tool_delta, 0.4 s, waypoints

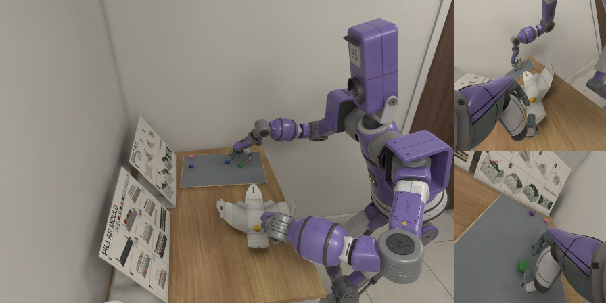R 41 910 1326, -1 100 0, -97 -1 23, 20, tips 16 22 106, 17 71 108, 6 44 74, -10 40 66. L 134 831 754, -1 99 14, 10 14 -99, 10, tips 18 -29 106, 18 -65 108, 6 -43 74, -10 -40 66. Base. Camera 948, -2 54 84, 100 3 0

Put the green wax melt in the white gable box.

R500500529500500500499t500500500i500500500m500500500r500500500 L500500500500500500501t500500500i500500500m500500500r500500500 B500500500
